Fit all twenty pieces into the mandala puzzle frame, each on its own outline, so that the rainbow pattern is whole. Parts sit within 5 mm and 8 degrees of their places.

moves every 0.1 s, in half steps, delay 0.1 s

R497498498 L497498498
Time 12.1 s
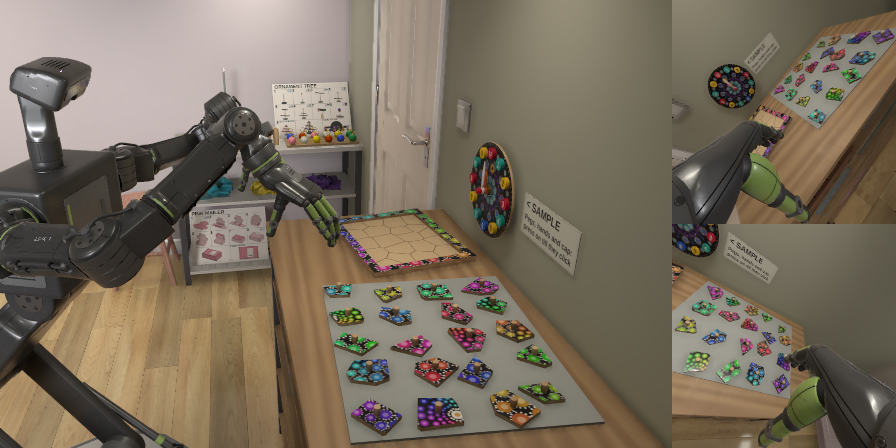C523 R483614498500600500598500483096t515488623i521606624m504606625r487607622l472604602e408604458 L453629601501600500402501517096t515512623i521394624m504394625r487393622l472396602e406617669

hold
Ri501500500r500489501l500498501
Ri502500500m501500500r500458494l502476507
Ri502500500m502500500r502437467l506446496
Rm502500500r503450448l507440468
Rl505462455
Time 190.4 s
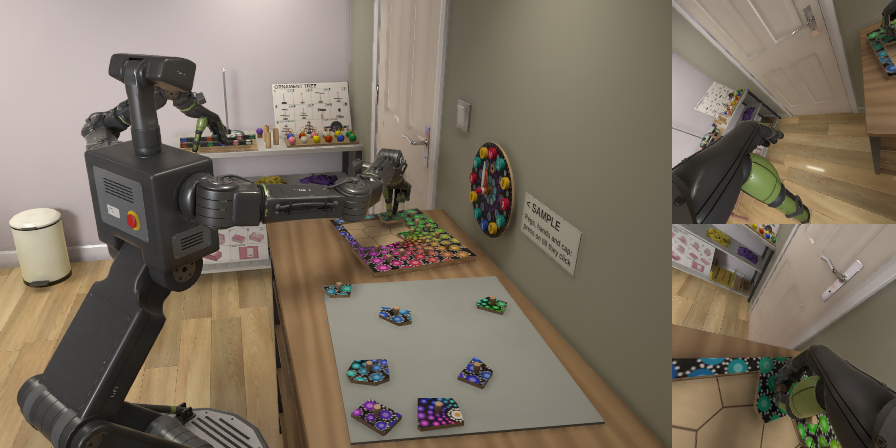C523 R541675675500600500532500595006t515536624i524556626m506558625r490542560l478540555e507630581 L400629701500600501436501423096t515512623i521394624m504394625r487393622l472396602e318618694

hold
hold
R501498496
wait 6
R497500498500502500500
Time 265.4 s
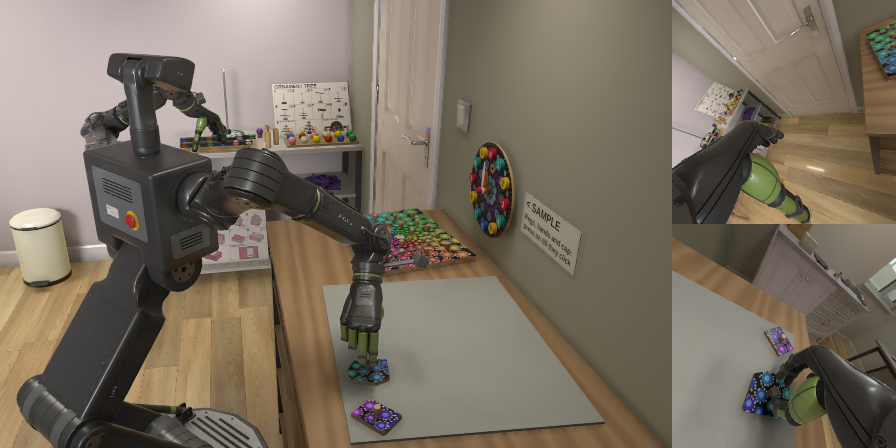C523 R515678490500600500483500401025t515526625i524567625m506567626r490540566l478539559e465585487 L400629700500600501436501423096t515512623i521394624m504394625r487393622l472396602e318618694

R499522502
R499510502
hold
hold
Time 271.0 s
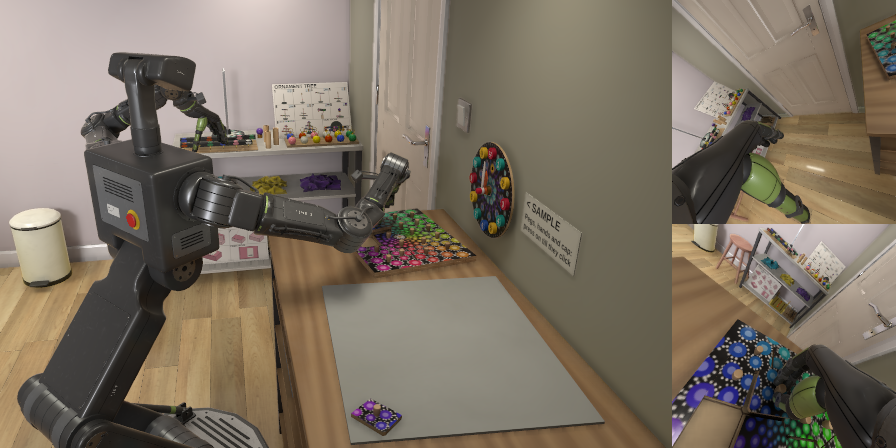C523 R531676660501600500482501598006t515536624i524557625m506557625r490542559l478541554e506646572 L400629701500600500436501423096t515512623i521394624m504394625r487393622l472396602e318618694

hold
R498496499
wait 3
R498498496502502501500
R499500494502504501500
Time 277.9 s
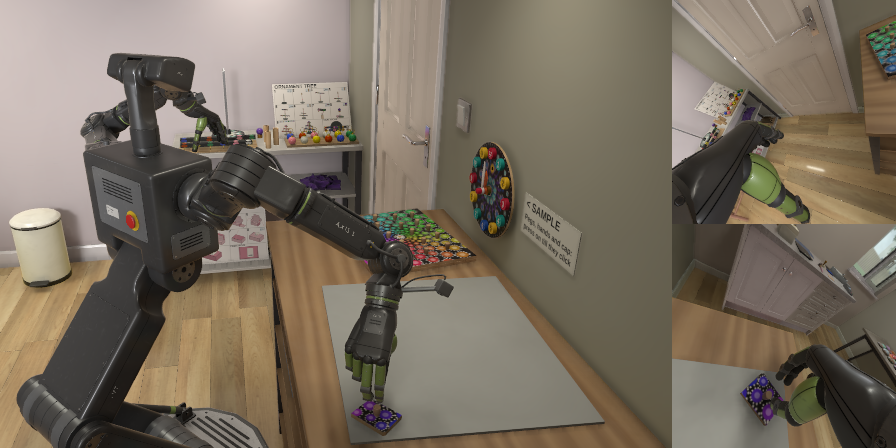C523 R517670458500600500466500406025t515526625i524566626m506567625r490540566l479539560e460583486 L400629700500600501436501423096t515512623i521394624m504394625r487393622l472396602e318618694

hold
hold
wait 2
R501498506
hold
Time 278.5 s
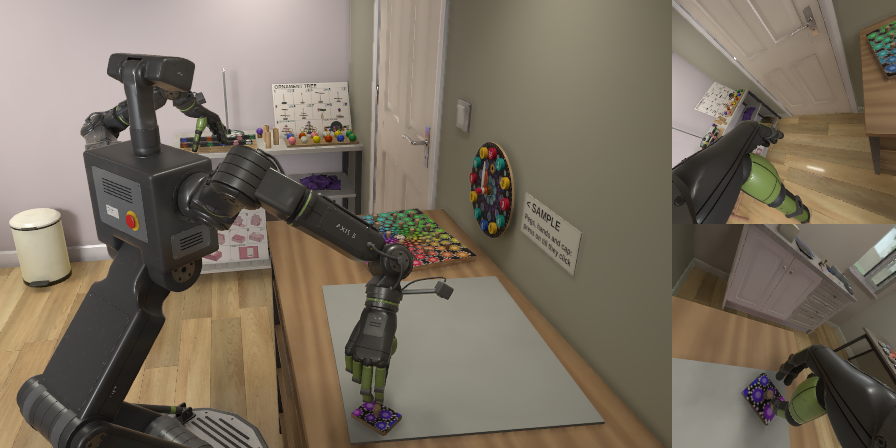C523 R517671459500600500466500406025t515526625i524566626m506567625r490540566l479539560e460583486 L400629700500600501436501423096t515512623i521394624m504394625r487393622l472396602e318618694

hold
hold
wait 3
R499508502
R498520503
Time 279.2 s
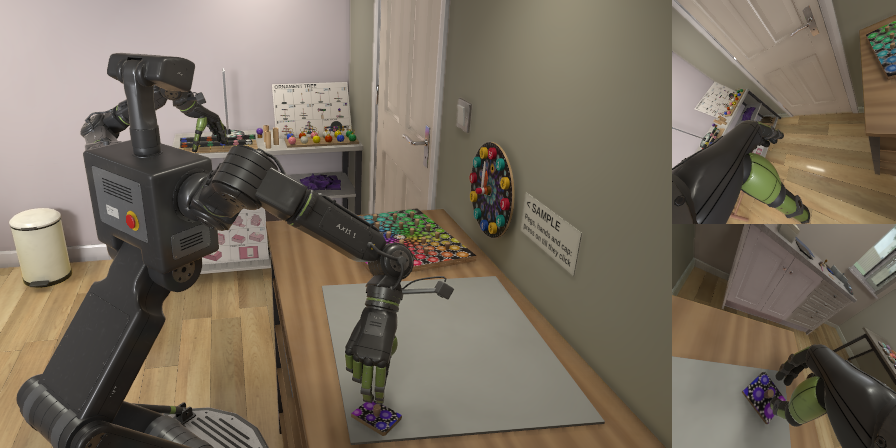C523 R517671459500600500466500406025t515526625i524566626m506567625r490540566l479539560e460583486 L400629700500600501436501423096t515512623i521394624m504394625r487393622l472396602e318618694

R499534502
R499538502
R500532503
R500522503
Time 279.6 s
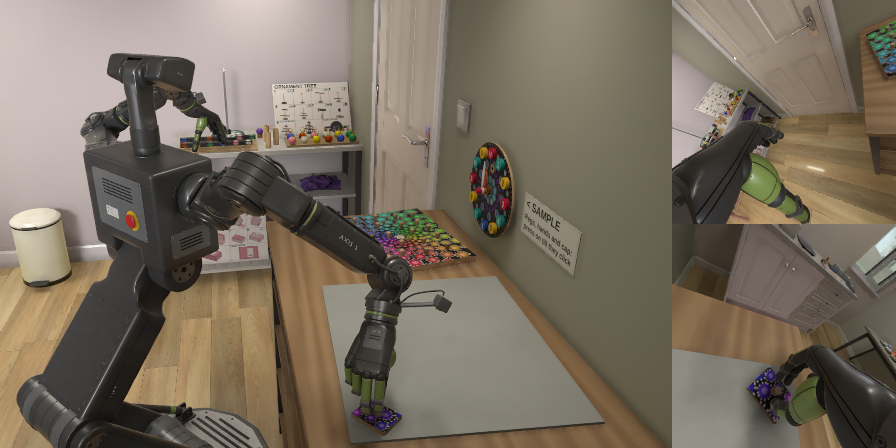C523 R517678459500600500466500406025t515526625i524566626m506567625r490540566l479539560e463585485 L400629700500600501436501423096t515512623i521394624m504394625r487393622l472396602e318618694

hold
R499500502
hold
hold
Rt500506500i500494500m500489500
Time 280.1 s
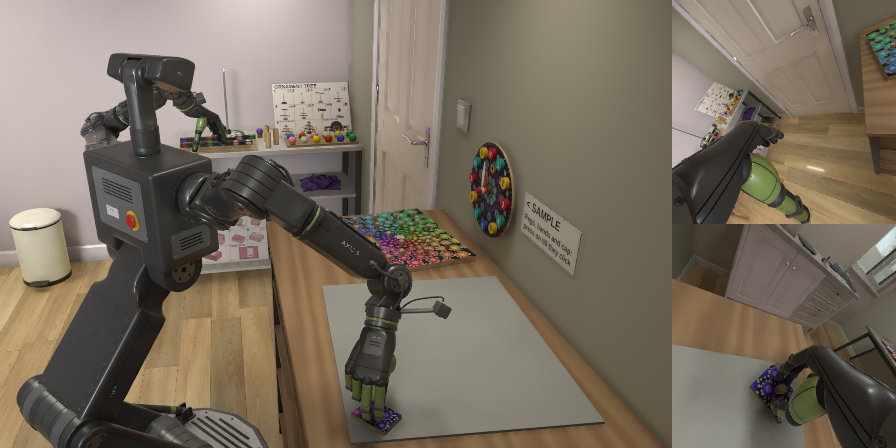C523 R517681459500600500466500406025t515526625i524566626m506567625r490540566l479539560e464587485 L400629700500600501436501423096t515512623i521394624m504394625r487393622l472396602e318618694

hold
Rt500506500i500494500m500494500
Rt500505500i500494500m500497500
Rt500505500m500499500
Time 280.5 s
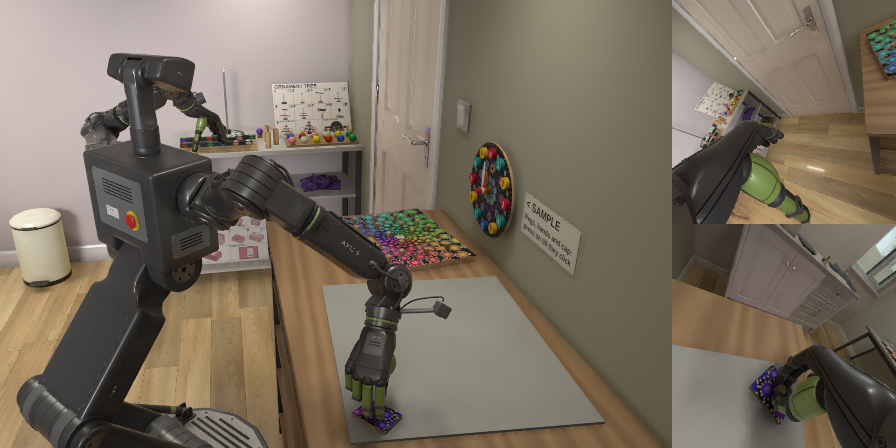C523 R517681459500600500466500406010t515533625i524559626m506558626r490540566l479539560e464587485 L400629700500600501436501423096t515512623i521394624m504394625r487393622l472396602e318618694

Rt500504499i499497499m500497499
Rt501506498i499497499m500495498r500500497l500500498
Rt501505498i499498499l501500497
R499492502t500506498i500496499m500495499r500500497
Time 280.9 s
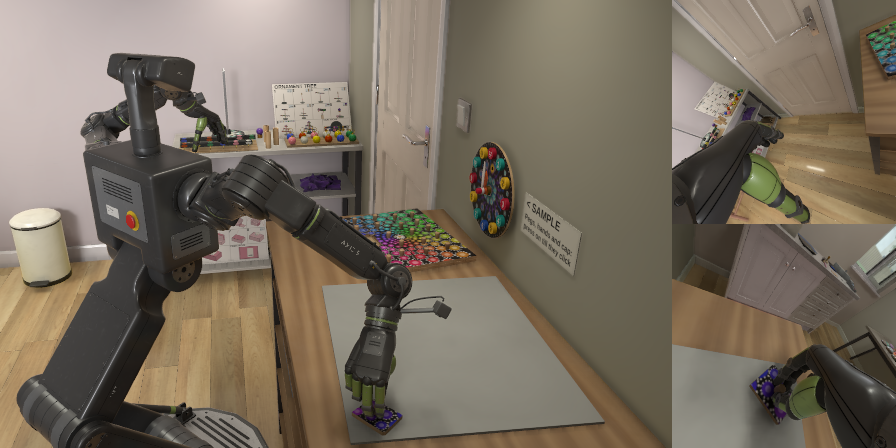C523 R517681459500600500466500406006t515535624i524557626m506556625r490540564l478539558e464587485 L400629700500600501436501423096t515512623i521394624m504394625r487393622l472396602e318618694

R499480502t500505499i500497499m500497499r500500497l501501497
R503466507498498499500
R510454517498494499500r500501498e484486501
R525452537500484500500e490488503
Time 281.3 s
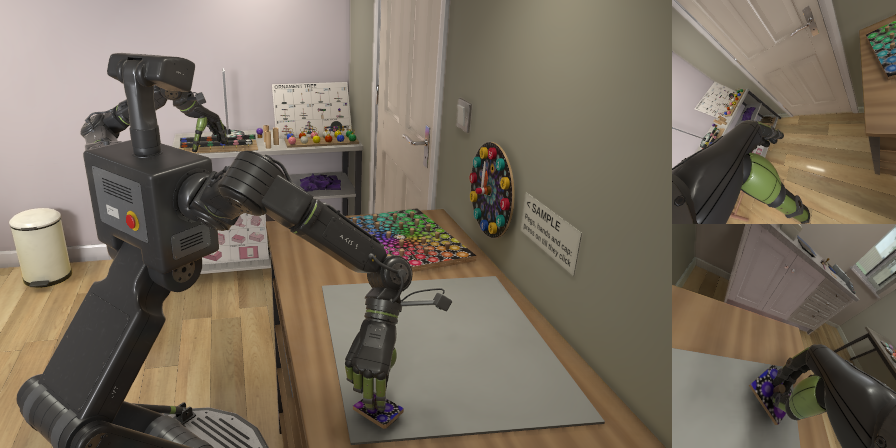C523 R518675460500600500468500405006t515535625i524557625m507555626r490541561l479540555e462584486 L400629700500600501436501423096t515512623i521394624m504394625r487393622l472396602e318618694

R538458561500476500500
R552472586500466500500t500504499
R564484607500456500500i499499500
R567492621500450500500r500500501l500500501
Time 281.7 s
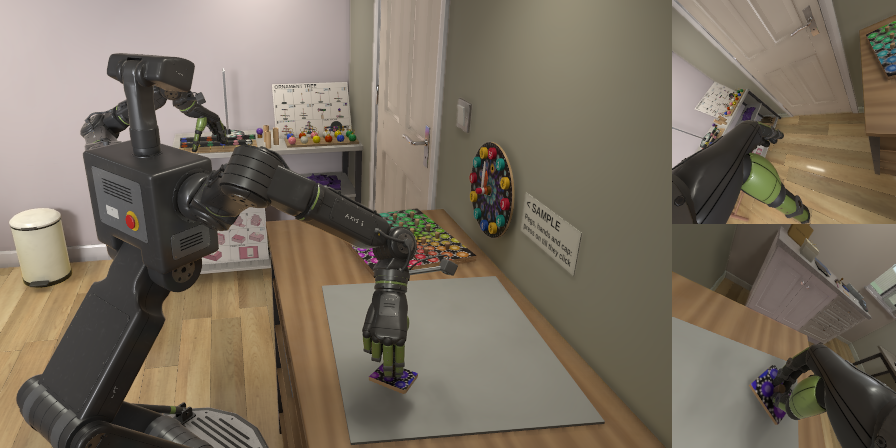C523 R528668477500600500492500400006t515535625i524557626m507555626r490541561l479540555e465583488 L400629700500600501436501423096t515512623i521394624m504394625r487393622l472396602e319618694

R563496625500448500500t499503499m500498499
R556498622500448500500
R548500622502448501500t499502499r500500501l500500501
R543500623502448501500r500500502
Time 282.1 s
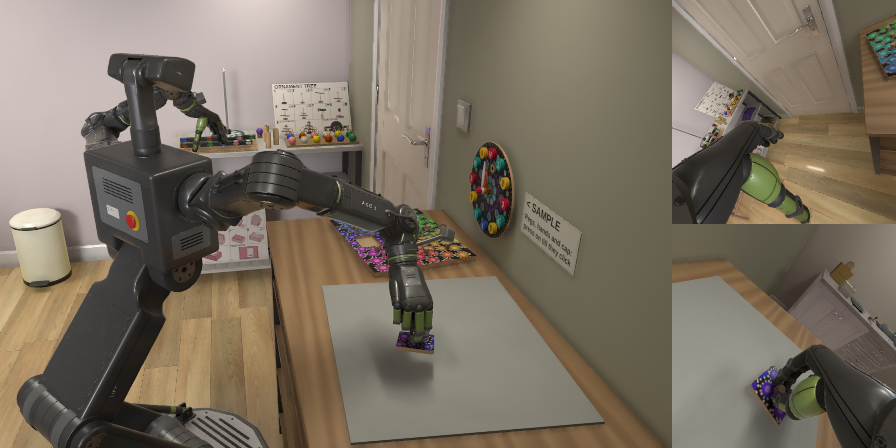C523 R539668500500600499525499403007t515534625i524557626m507555626r490541562l479540556e472586490 L400629700500600501436501423096t515512623i521394624m504394625r487393622l472396602e319618694

R537498624500448500500t500503499l500499501
R530498624501448498500t500506498i500498499r499500500
R526500623501450498500l500500499
R518500623500450500500m499497499r500500498
